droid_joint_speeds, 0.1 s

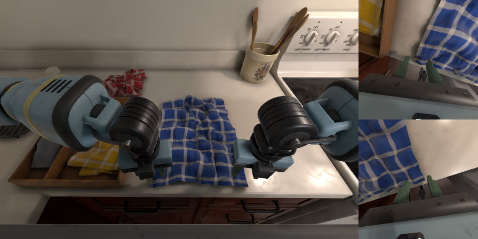R joints 114 49 -100 136 -93 84 -85, 327 -180 963, 0 -1 -100, -13 -99 1, 44. L joints 111 28 -96 128 -93 85 -71, 326 75 962, 0 1 -100, 14 -99 -1, 44. Torso joints 460. Base. Head 0 49. Camera 158 0 1374, 66 0 -75, 0 -100 0

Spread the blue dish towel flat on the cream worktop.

[0.02, 0.04, 0.06, -0.25, 0.08, 0.06, 0.43, 0.60, 0.03, 0.12, 0.06, -0.20, 0.10, 0.05, 0.37, 0.60, 0.000, 0.000, 0.000, 0.00, 0.00, 0.00]
